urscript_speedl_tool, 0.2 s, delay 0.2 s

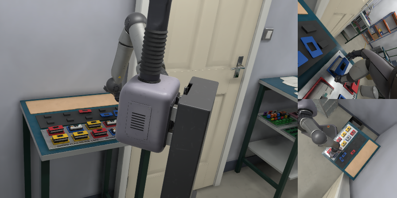R 0 734 1380, 0 100 -1, 87 1 49, 64, tips 12 2 105, 20 79 106, 6 79 105, -9 36 47. Base. Camera 1626, 6 41 91, 99 -13 0

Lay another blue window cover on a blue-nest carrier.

speedl(in_tool([0.092, 0.002, -0.005, 0.01, 0.00, -1.29]), a=5)
rq_move(47)
set_thumb([0.000, 0.000, 0.000])
set_index([0.000, 0.000, 0.000])
set_middle([0.000, 0.000, 0.000])
set_ring([0.000, -0.004, 0.011])
set_base([0.000, 0.000, 0.00])
